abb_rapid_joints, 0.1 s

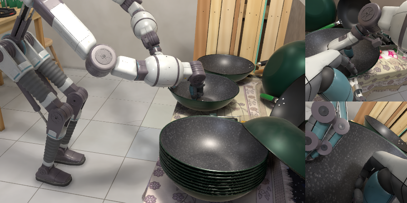R joints 74 10 -53 55 73 -57 -60, 803 71 554, 2 3 -100, 17 98 4, 0, tips 24 45 133, 27 69 135, 9 54 93. L joints 72 51 -79 112 26 -37 91, 621 46 652, -9 -58 -81, -99 1 10, 68, tips 27 -30 153, 31 -116 154, 8 -121 152. Torso joints 393. Base. Camera 923 -1478 1347, -20 87 -46, 97 23 2
T_ROB_R: MoveAbsJ [74.2,10.4,-52.8,55.0,72.6,-56.8,-59.6], vmax, fine, tool0;
T_ROB_R: g_MoveTo 0.0;
T_ROB_R: Set_thumb [24.3,45.1,133.2];
T_ROB_R: Set_index [27.3,68.8,135.1];
T_ROB_R: Set_middle [8.5,54.1,92.7];
T_ROB_L: MoveAbsJ [72.1,50.6,-78.7,112.2,26.5,-37.0,91.1], vmax, fine, tool0;
T_ROB_L: g_MoveTo 68.3;
T_ROB_L: Set_thumb [26.8,-29.8,153.2];
T_ROB_L: Set_index [31.4,-115.7,153.9];
T_ROB_L: Set_middle [7.9,-121.4,152.4];
Set_torso [393.2];
Set_base [0.0,0.0,0.0];

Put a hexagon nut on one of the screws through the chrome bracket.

T_ROB_R: MoveAbsJ [74.2,10.3,-52.8,54.7,72.7,-56.8,-59.8], vmax, fine, tool0;
T_ROB_R: g_MoveTo 0.3;
T_ROB_R: Set_thumb [24.3,49.1,133.2];
T_ROB_R: Set_index [27.4,65.3,135.2];
T_ROB_R: Set_middle [8.5,54.2,93.5];
T_ROB_L: MoveAbsJ [72.3,50.5,-78.9,112.0,26.9,-36.8,90.8], vmax, fine, tool0;
T_ROB_L: g_MoveTo 52.8;
T_ROB_L: Set_thumb [26.4,-33.0,152.8];
T_ROB_L: Set_index [31.8,-114.2,154.2];
T_ROB_L: Set_middle [5.8,-120.7,153.9];
Set_base [-0.1,0.0,0.0];
